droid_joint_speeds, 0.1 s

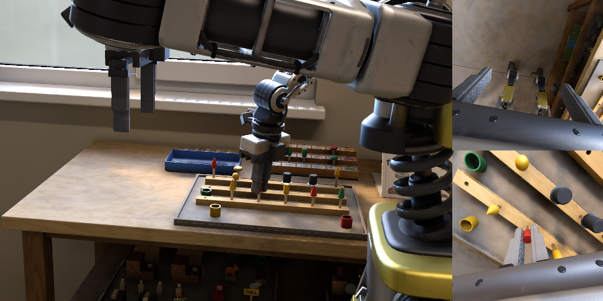R joints 50 93 -92 128 -124 57 -95, 257 -381 61, 8 -6 -100, -61 -79 0, 12. L joints 101 27 -86 104 -78 96 -102, 399 64 314, 0 0 -100, 0 -100 0, 110. Torso joints 460. Base. Camera 148 847 502, 14 -95 -28, -99 -16 4

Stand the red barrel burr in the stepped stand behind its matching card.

[0.07, 0.13, 0.12, 0.13, 0.16, 0.12, -0.09, 0.93, 0.00, 0.00, 0.00, 0.00, 0.00, 0.00, 0.00, 0.00, 0.000, 0.000, 0.000, 0.00]
